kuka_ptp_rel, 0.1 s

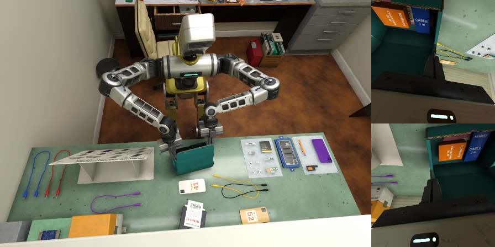R joints 125 33 -127 104 -85 54 51, 516 -131 163, 40 9 -91, -28 96 -3, 2. L joints 110 27 -108 116 -115 77 96, 481 73 162, 60 4 -80, -4 100 2, 2. Torso joints 376. Base. Camera 797 -118 1056, -46 7 -89, 10 99 3

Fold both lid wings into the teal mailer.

R: PTP_REL {A1 -0.96, A2 0.43, A3 1.09, A4 2.39, A5 -5.01, A6 0.80, A7 8.02}
R: GRIP(3.8)
L: PTP_REL {A1 -0.51, A2 -1.95, A3 -0.44, A4 0.44, A5 -2.15, A6 2.38, A7 5.92}
L: GRIP(3.8)
